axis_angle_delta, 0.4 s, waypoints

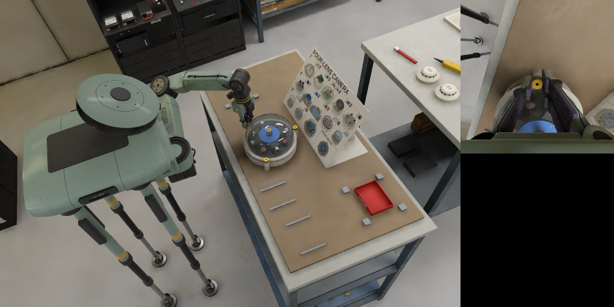R 555 139 88, 0 -1 -100, 88 48 0, 18. Base. Camera 304 -905 1312, 9 60 -80, 94 -32 -14

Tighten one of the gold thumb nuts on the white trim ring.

position: 0.0 0.1 0.0; rotation: 0.54 0.00 -0.84 0.4; gripper: 3.3
base: 0.0 0.0 0.0
